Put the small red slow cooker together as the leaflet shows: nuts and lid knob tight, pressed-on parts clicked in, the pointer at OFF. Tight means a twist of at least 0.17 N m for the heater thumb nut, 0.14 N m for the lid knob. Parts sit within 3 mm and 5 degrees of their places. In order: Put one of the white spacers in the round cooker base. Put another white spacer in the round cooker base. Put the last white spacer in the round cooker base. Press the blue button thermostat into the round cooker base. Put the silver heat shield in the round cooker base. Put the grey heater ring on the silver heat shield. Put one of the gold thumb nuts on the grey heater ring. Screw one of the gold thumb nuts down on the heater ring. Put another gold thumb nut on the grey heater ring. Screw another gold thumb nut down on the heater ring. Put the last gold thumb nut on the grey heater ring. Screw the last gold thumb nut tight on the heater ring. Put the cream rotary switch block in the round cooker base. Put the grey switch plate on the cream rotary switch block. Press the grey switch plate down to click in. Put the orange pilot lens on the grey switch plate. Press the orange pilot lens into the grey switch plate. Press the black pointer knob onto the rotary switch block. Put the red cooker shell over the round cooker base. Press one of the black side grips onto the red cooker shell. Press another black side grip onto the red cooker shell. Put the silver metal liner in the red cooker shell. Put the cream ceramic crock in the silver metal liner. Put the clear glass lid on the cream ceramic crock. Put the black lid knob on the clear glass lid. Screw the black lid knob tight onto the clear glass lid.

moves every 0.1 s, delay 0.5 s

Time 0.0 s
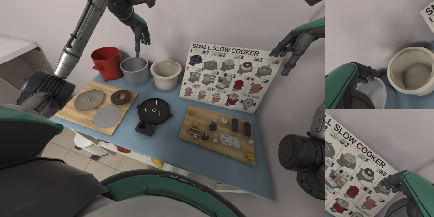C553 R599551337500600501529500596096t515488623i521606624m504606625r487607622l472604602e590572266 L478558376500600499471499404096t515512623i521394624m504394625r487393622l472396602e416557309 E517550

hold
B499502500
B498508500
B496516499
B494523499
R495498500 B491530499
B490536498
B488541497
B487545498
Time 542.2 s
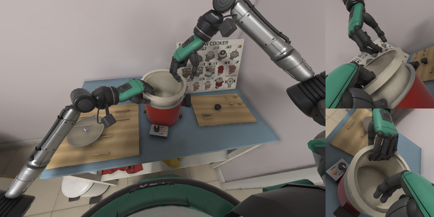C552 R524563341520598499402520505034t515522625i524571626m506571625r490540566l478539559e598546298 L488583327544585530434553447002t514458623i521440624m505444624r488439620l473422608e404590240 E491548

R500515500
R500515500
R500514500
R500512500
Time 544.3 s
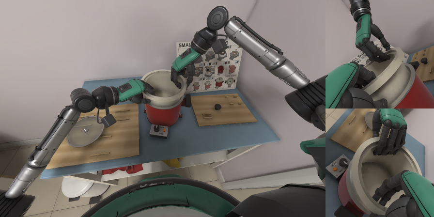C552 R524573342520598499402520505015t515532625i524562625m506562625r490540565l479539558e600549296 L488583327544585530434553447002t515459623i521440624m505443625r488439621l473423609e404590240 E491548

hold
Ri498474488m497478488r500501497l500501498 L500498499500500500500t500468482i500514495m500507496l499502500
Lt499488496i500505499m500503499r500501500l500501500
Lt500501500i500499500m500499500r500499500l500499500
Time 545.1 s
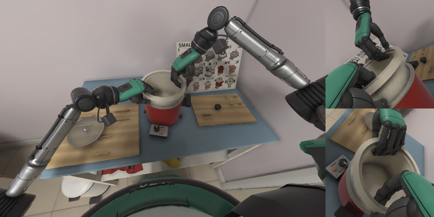C552 R524573342519598499402520504014t515532624i524561625m505562625r490540558l479540553e600549296 L488584327543586528434551446003t516459624i521440624m505443625r488439621l473424609e405590241 E491548

Lt501516500i500487501m500489500r500489500l500490500
Lt501520500i500482501m499484500r500484501l500488499
R502496500 Lt500522501i500481501m499483501r499482500l500488497
Lt500524501m499487500
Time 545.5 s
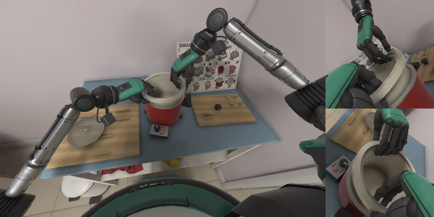C552 R524573342520598499402520504014t515534624i523563626m503563625r490541557l478541552e600550297 L488583327545584530435553447008t514462624i521437624m505441625r488437621l473421609e405590240 E491548

Lt500510500i500495500m500493500r500495500l499497499
Lt500502500i500501500r500501500l500501501
Rt504544473m499476487r500501500 Li500503500r500503500l500503501
Li500503500r500502500l500504502
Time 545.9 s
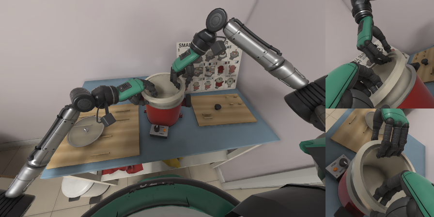C552 R524574342520598499402520504013t516534624i524563626m505563625r490542556l478542551e600550296 L488583327545584530435553447044t515481624i521419625m504424625r488420622l473407607e405590240 E491548

R501497500 Ll500503501
R500497500 Ll499502501
R500497500 Li500501500l500503501
R499497500 Ll500503501
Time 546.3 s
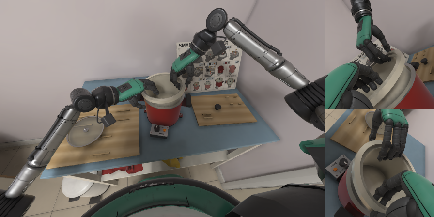C552 R524574342520598499402520504013t516534624i524563626m506562625r490542556l478542551e600549296 L488583327545584530434553447059t515490624i521415626m504418625r488416621l473405607e405590240 E491548

R498497500 Ll500501500
R498497500 Ll500503500
R498497500
Ll500502500
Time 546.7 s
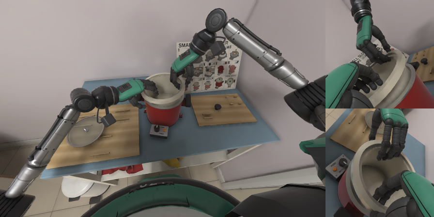C552 R523574342520598499402520505013t516534624i525563626m508562625r490543556l478542551e599550297 L488583327545585530434553447058t515490624i521417626m504418625r488417621l472410609e404590240 E491548

Ll500501500
hold
hold
hold
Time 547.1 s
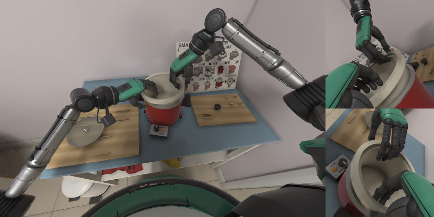C552 R523574342520598499402520505013t516534624i525562626m508562625r490543556l478542551e599550297 L488583327544585530434553447057t515490624i521417626m504418625r488417621l473414609e404590240 E491548

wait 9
L499500499
hold
L499500500
L499500500
hold
R499498499 L499498499
R499502499 L499489499
R500506498 L500477499
R501508498 L500467499
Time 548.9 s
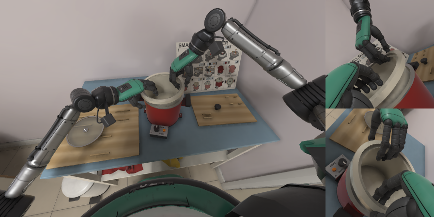C552 R523574342520598499402520505013t516534624i525562626m508562625r490543556l478542551e599550297 L488583327544585530434553447057t515490624i521417626m504418625r488417621l473415609e404590240 E491548

R501508499 L500462499
R501508499 L500468499e503494519
R500508498 L500477499
R500508498 L500488499
R500506499
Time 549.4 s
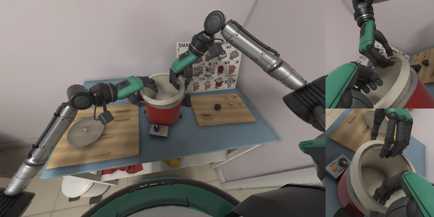C552 R523576342520598500402520505013t516534624i525562626m508561625r490543556l478542551e600551296 L488577327544585530434553447057t515490624i521417626m504417625r488417621l473415609e404588244 E491548

R500503499
hold
Ri495474488m497478488
hold
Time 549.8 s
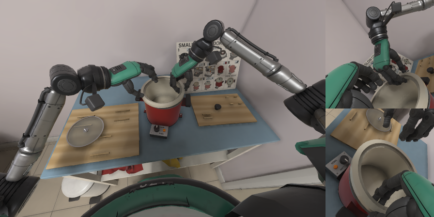C552 R523580342520598500402520505013t516533624i525562626m508561625r490543556l478542551e600552295 L488565327544585530434553446057t515490624i521417626m504417625r488417621l473415609e404586250 E491548

hold
hold
R500498501
R500497501
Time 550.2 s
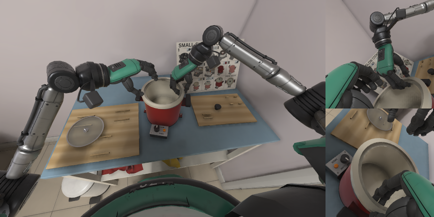C552 R524582342520598500402520505014t516533624i524561626m508561625r490543556l478542551e601553294 L488564327544585530434553447057t515490624i521417626m504417625r488417621l473415609e405586250 E491548

hold
hold
hold
R500500500
